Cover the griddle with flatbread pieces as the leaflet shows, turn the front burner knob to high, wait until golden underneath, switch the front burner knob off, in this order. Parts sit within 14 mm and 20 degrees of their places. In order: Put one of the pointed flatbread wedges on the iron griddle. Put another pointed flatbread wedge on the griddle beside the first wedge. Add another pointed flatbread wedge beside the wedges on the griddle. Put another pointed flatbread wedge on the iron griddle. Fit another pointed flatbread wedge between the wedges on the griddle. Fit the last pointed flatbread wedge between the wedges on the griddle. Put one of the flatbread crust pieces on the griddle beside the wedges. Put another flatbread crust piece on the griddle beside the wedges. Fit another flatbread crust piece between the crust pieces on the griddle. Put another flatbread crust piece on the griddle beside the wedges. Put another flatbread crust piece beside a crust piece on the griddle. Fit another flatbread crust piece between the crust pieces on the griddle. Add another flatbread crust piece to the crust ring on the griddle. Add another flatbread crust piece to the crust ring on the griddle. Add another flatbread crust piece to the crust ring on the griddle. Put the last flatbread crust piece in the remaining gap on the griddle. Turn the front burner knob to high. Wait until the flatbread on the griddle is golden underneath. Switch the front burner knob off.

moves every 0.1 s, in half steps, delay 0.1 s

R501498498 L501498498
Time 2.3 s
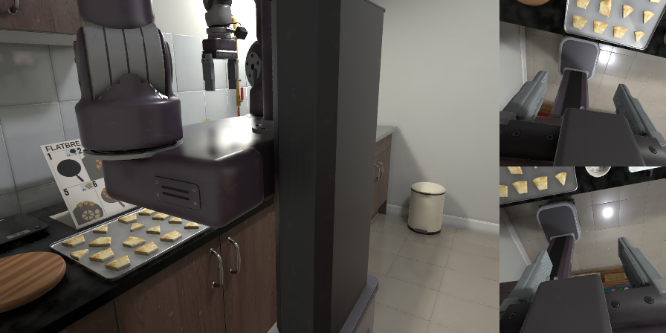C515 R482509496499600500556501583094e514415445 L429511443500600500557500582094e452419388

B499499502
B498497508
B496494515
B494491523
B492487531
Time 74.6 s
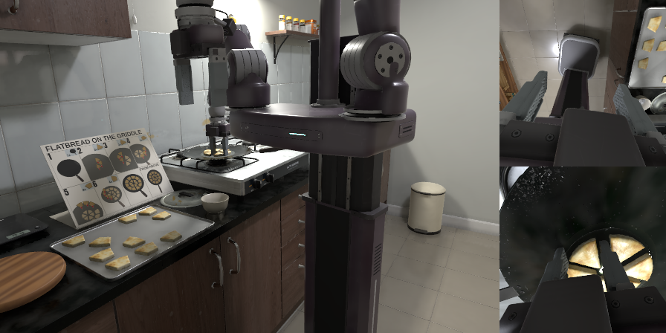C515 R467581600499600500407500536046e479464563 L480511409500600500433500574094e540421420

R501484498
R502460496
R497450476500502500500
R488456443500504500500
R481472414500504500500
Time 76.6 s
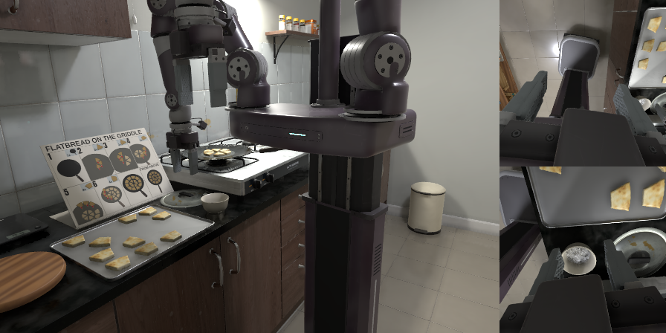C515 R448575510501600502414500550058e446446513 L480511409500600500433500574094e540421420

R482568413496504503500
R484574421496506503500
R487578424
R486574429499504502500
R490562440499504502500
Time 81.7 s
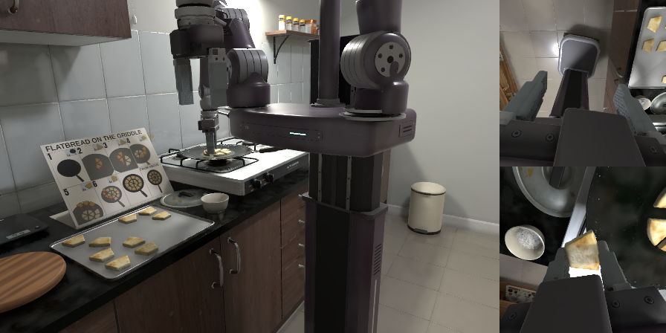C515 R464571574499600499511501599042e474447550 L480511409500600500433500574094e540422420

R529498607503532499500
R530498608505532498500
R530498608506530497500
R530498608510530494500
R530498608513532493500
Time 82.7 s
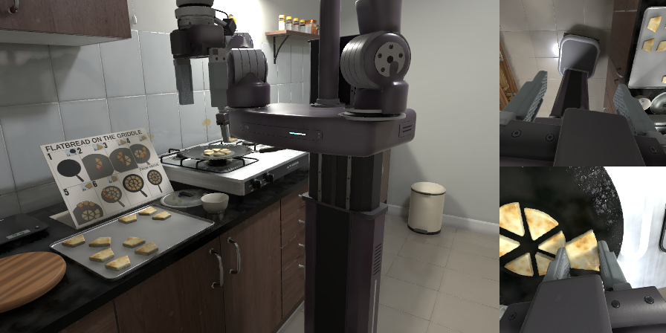C515 R477571628507599509558489581042e485470568 L480511409500600500433500574094e540422420

R504498509
hold
hold
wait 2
R499498497
R498498495
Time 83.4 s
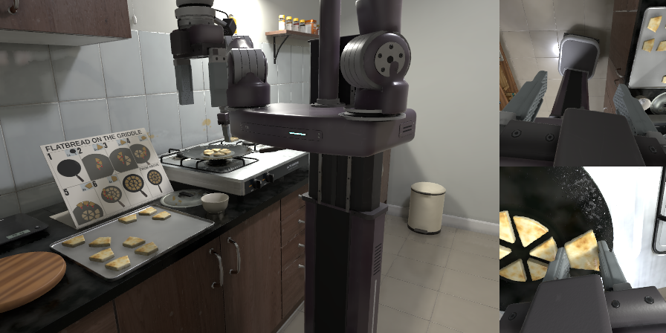C515 R478571631507599510559488580042e486473569 L480511409500600500433500574094e540422420

hold
R499496497
hold
hold
R504512497
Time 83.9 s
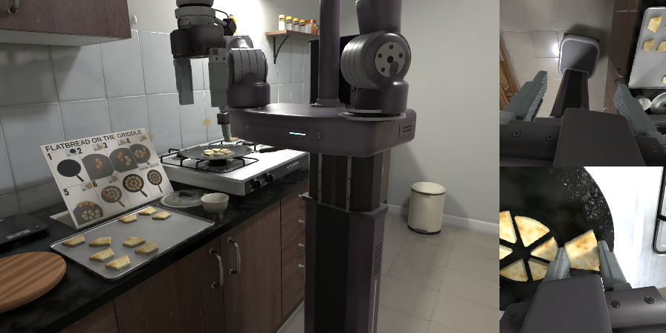C515 R477571631507599510559488580042e485473569 L480511409500600500433500574094e540422420

R504526497502502501500
R503530499
R503524499503502499500
R503516499
R501512498
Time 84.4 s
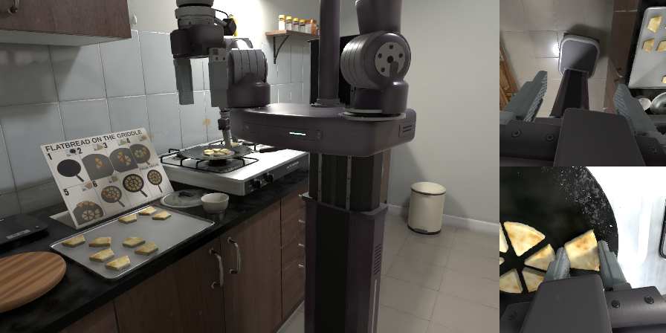C515 R478577631508599510560487579042e485477570 L480511409500600500433500574094e540422420

R501506498
R501502498500500500510
R501500498500500500507
R501494498
R498474495
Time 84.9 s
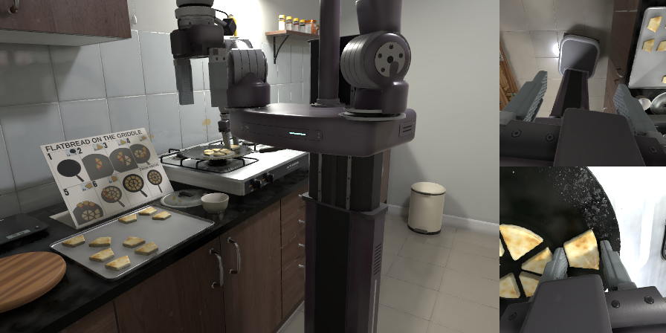C515 R478579631508599510560487579049e485480571 L480511409500600500433500574094e540422420

R494454485499498502500
R479450459494494503500
R461462429490492506500
R449480411487490507500
R443492400486488508510
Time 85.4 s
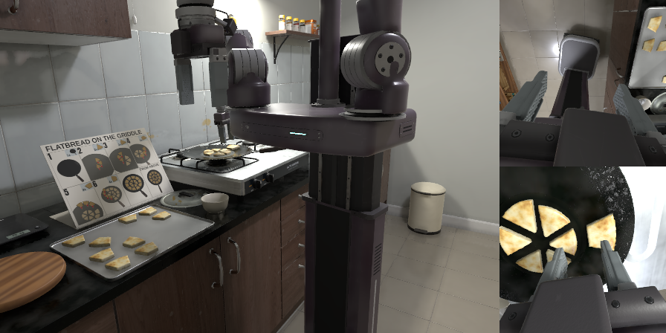C515 R473570621504600507557492582049e484468567 L480511409500600500432500574094e540422420

R440500397489488508500
R444500399493488505500
R446500398496486503500
R446500398497486501500
R445500397497488501500
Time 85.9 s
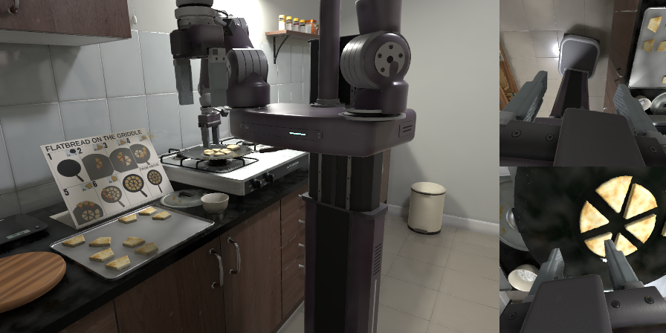C515 R458570594500600501547499588059e475456557 L480511409500600500433500574094e540422420

R444500399497488501500
R443502400497488501500
R444502401497488501500
R447504401497488501500
R445508400499488502500
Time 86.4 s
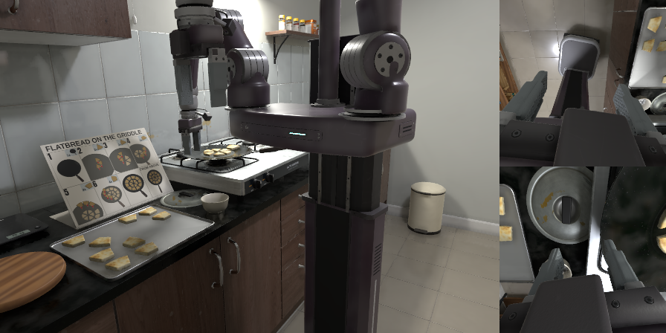C515 R443570568500600501537499593059e463450545 L480511409500600500433500574094e540422420

R447516401499488502500
R448522403497488501500
R447528405497486501500
R447532405499486502500
R450534404499488502500
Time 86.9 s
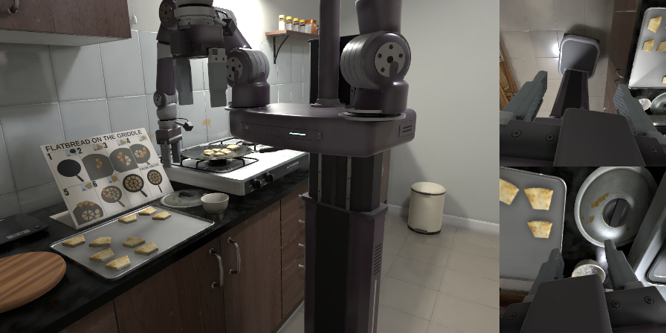C515 R428576542500600501526499597059e449451531 L480511409500600500433500574094e540422420

R449534406499488502500
R449536406497488501500
R449536406497488501500
R450536404499488502500
R451536405499488502500
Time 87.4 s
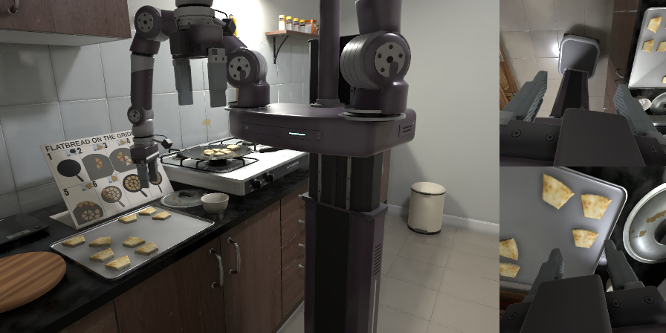C515 R414586517501600501516499599059e435460514 L480511409500600500433500574094e540422420

R451536405499488502500
R450536407499486502500
R449534409497486501500
R449534409497488501500
R453534411499488502500
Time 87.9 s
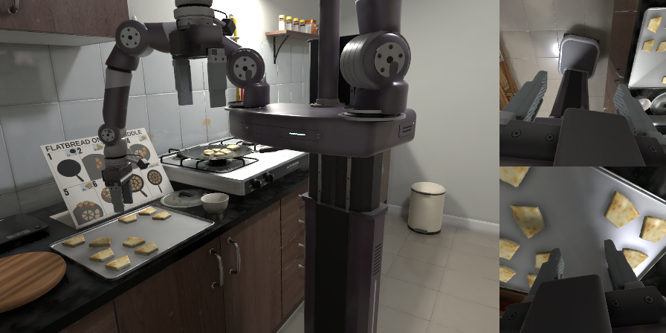C515 R401596492501600501504499600059e427472495 L480511409500600500433500574094e540422420

R458532418499490502500
R464524433
R475518450
R488508471
hold
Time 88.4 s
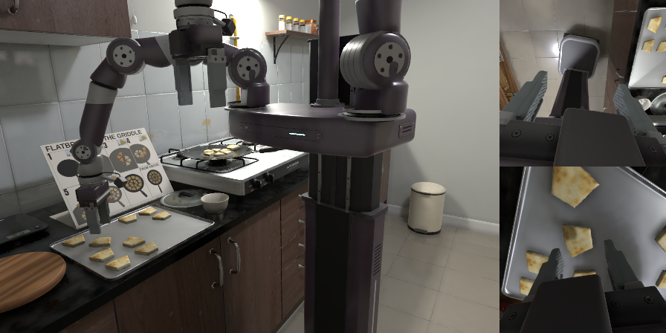C515 R391603474501600501498499600059e424484481 L480511409500600500433500574094e540422420

R501498498
hold
R503502499
R504516497
R504530497
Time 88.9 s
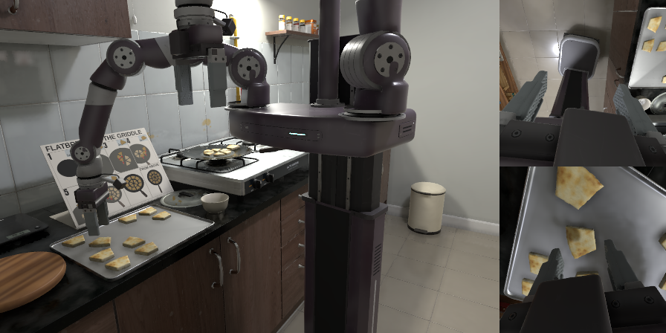C515 R391604474500600500498500600059e424485480 L480511409500600500433500574094e540422420

R504534497
R505530498499502502500
R505522498
R503514499
R503508499
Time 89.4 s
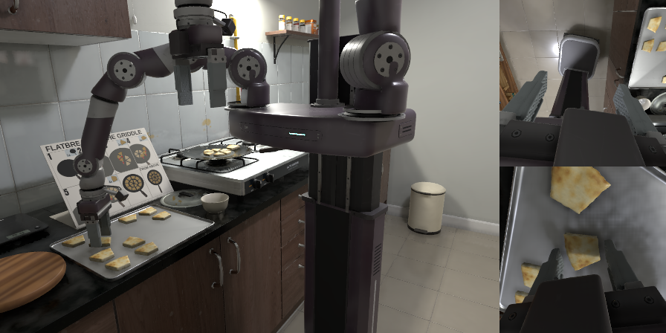C515 R391613473500600500499500600059e424493480 L480511409500600500433500574094e540422420

R503504499
hold
hold
R502496501500500500481
hold
hold
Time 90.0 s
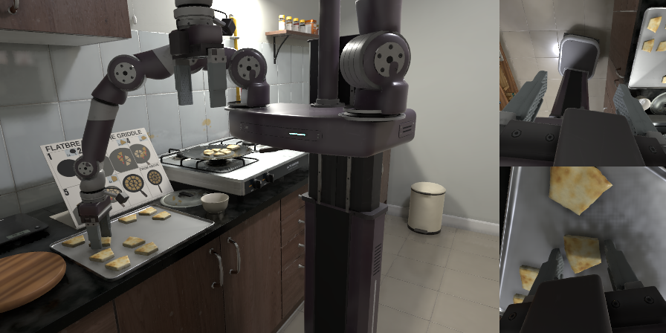C515 R391614473500600500499500600059e424494480 L480511409500600500433500574094e540422420

R503498499
hold
hold
hold
hold
hold
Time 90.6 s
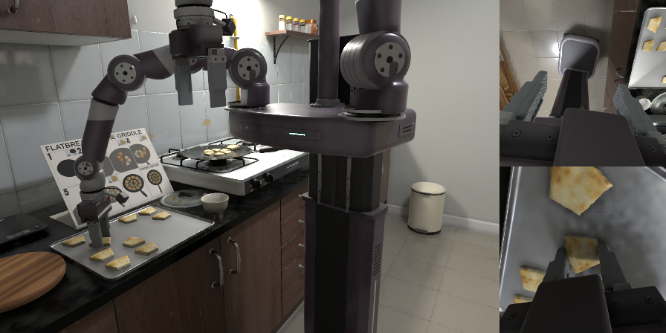C515 R391614473500600500499500600042e424494480 L480511409500600500433500574094e540422420

R502498501500500500496
hold
hold
R503498499
hold
hold
R504498500
R506498501
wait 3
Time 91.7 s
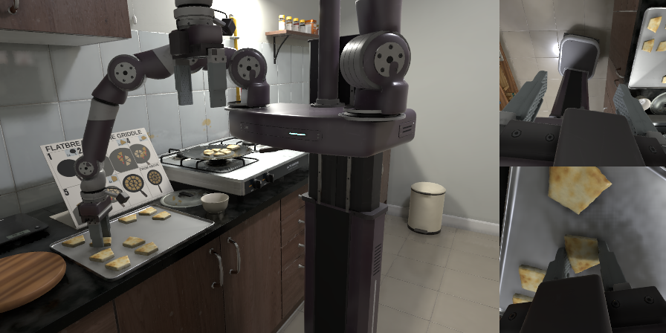C515 R392614473500600500499500600042e424494480 L480511409500600500433500574094e540422420

R504474502
R508450507500498500500
R522438526500490500500
R539438549500482500500e502426530 Le498502499
R551446569500478500500
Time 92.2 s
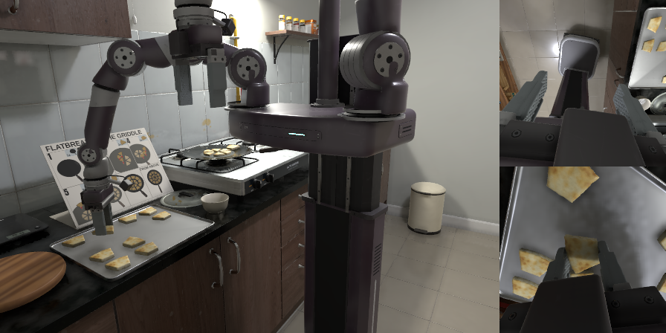C515 R394604477499600500494500600042e425485482 L480511409500600500433500574094e540422420

R560458578501478498500
R562462582501476498500
R562462584501476498500
R564464583501478498500
R564464583501478498500
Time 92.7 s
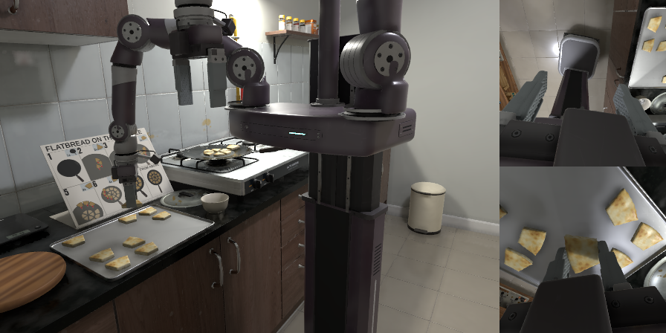C515 R410593499499600499473501596042e428468497 L480511409500600500433500574094e540422420

R563462585503476499500
R565462585503476499500
R563462585501476498500
R563462585501476498500
R562464584500478500500
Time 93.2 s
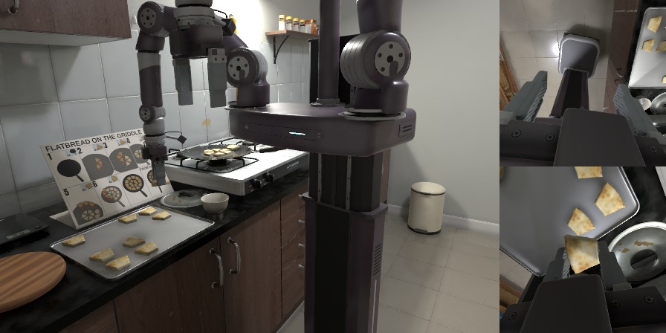C515 R426583522499600500452500588042e437457516 L480511409500600500433500574094e540422420

R563462585500478500500
R563462585500476500500
R565466585501476498500
R565472585501476498500
R567476586501478498500
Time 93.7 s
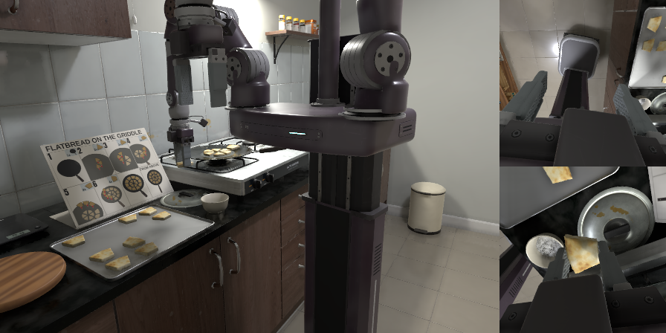C515 R442574544499600500434500575042e453448533 L480511409500600500433500574094e540422420

R566482588501478498500
R566486588501476498500
R568492589501476498500e534500525 Le496492500
R568496589503478499500e560514537
R568498589501478498500e556518540
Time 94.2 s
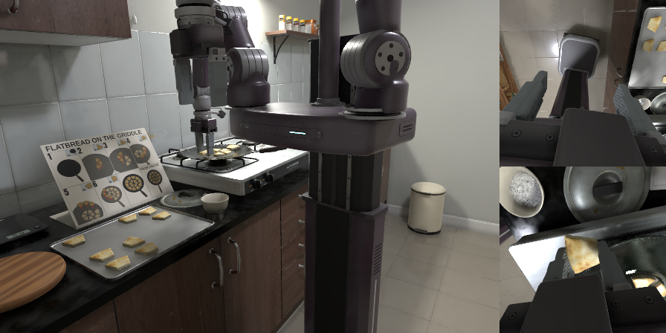C515 R459570568500600499420500559042e470446546 L480511409500600500433500574094e540421420

R569498587500476496500e549522540
R569498587499476490500e540524540
R570498586498478487500
R566498584496478486500
R561498576496480486500
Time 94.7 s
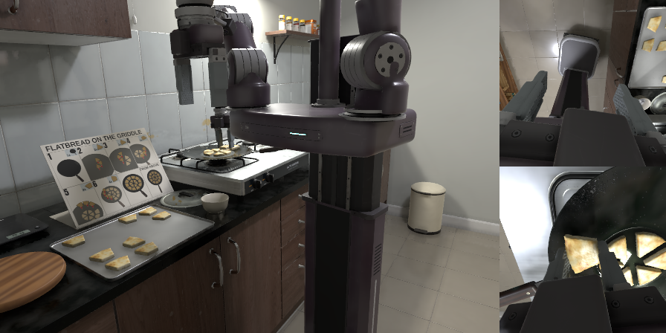C515 R477570592506600497409506541042e483452557 L480511409500600500433500574094e540421420

R551498562499486490500
R537498545501492494500
R521498525
hold
hold
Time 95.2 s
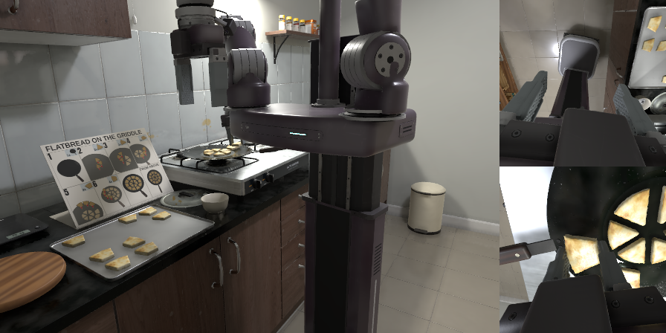C515 R486571605512599496406513532042e488459563 L480511409500600500433500574094e540421420

hold
hold
hold
R498498499
hold
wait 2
